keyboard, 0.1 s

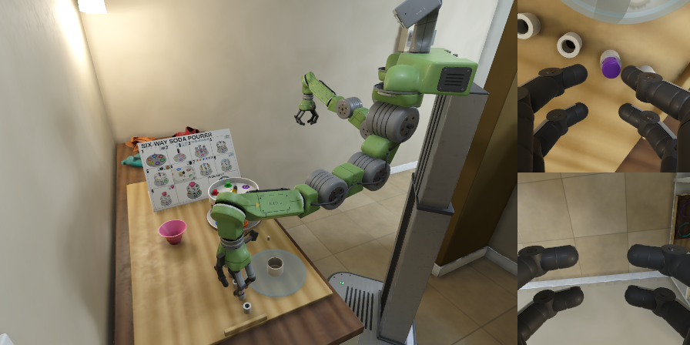R 274 525 1617, 0 100 0, -95 0 -32, 34, tips 19 -25 130, 18 25 130, -18 24 130, -18 -25 130. L -72 643 562, 1 100 0, 72 0 -69, 26, tips 18 21 147, 18 -21 146, -18 -21 146, -18 22 147. Base. Camera 719, -1 46 89, 100 1 0

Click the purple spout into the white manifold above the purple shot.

L> s2 x1
